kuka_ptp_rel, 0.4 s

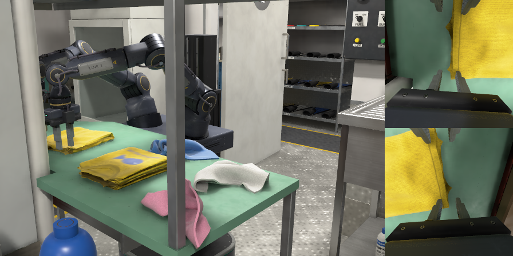R joints -16 65 17 41 -34 85 -68, 627 -12 899, 1 0 -100, 99 15 1, 33. L joints -3 53 22 59 -37 80 -55, 602 121 897, -2 0 -100, -99 -14 2, 33. Torso joints 436. Base. Camera 1189 1248 1267, -70 -67 -26, -69 72 0

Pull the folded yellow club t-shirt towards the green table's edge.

R: PTP_REL {A1 -0.89, A2 -2.35, A3 -0.28, A4 0.63, A5 -0.81, A6 -1.85, A7 0.36}
L: PTP_REL {A1 -0.98, A2 -2.86, A3 -0.43, A4 1.42, A5 -1.88, A6 -3.13, A7 0.94}
